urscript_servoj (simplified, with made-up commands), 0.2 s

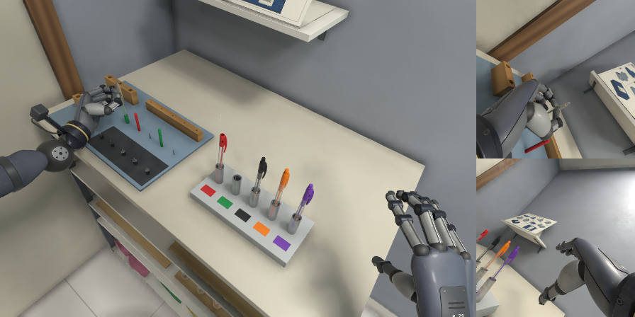R joints 11 61 -39 94 25 38 30, 541 -253 181, 67 61 -42, 31 28 91, 96, tips 15 -12 123, 21 106 124, 4 106 125, -13 107 122, -28 104 102. L joints -10 22 2 87 62 25 57, 546 416 111, 94 -31 15, -31 -95 0, 0, tips 18 -36 107, 19 -55 109, 6 -44 65, -10 -42 58, -22 -41 52. Torso joints 817. Base. Camera 214 -182 553, 58 38 -72, 61 -79 8
right: servoj([0.1864, 1.0567, -0.6729, 1.6328, 0.4437, 0.6631, 0.5261])
right: rq_move(0)
right: set_thumb([0.015, -0.012, 0.123])
right: set_index([0.021, 0.106, 0.124])
right: set_middle([0.004, 0.106, 0.125])
right: set_ring([-0.013, 0.107, 0.122])
right: set_little([-0.028, 0.104, 0.102])
left: servoj([-0.1797, 0.3845, 0.0436, 1.5111, 1.0750, 0.4316, 0.9915])
left: rq_move(255)
left: set_thumb([0.018, -0.036, 0.107])
left: set_index([0.019, -0.055, 0.109])
left: set_middle([0.006, -0.044, 0.065])
left: set_ring([-0.010, -0.042, 0.058])
left: set_little([-0.022, -0.041, 0.052])
set_torso([0.817])
set_base([0.000, 0.000, 0.0000])

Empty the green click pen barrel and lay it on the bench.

left: servoj([-0.1717, 0.3777, 0.0415, 1.5078, 1.0738, 0.4290, 0.9851])
left: rq_move(254)
left: set_thumb([0.018, -0.041, 0.105])
left: set_index([0.020, -0.050, 0.106])
left: set_middle([0.006, -0.045, 0.065])
left: set_ring([-0.011, -0.042, 0.058])
left: set_little([-0.021, -0.040, 0.053])
set_base([0.000, 0.000, -0.0001])
